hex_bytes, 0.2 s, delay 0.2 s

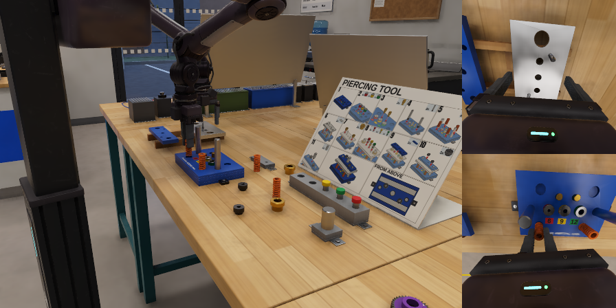R -134 326 1051, 0 100 0, 55 0 -83, 18. L -113 346 1368, 0 100 0, 90 0 44, 110. Base. Camera 403, 0 33 94, 100 1 0

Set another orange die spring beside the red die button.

802803841800800800EF1800800800800800800000800800800
